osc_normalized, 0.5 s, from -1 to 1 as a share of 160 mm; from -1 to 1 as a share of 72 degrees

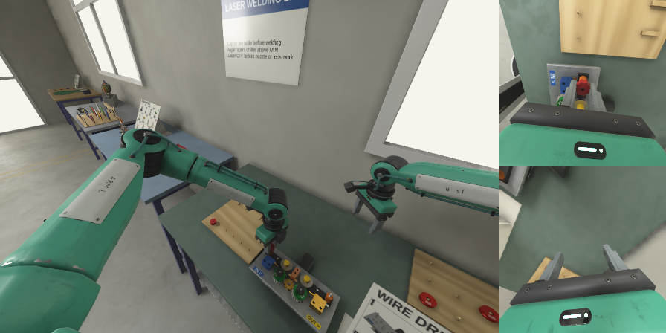R 647 -248 191, 0 0 -100, 93 37 0, 78. L 523 51 102, 0 0 -100, 84 -54 -1, 25. Base. Camera 143 22 686, 81 22 -55, 26 -96 0

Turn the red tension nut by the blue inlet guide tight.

[0.000, 0.002, 0.001, 0.000, 0.000, 0.000, -0.42, 0.003, -0.004, 0.000, -0.007, 0.002, -0.785, 0.71, 0.000, 0.000, 0.000]
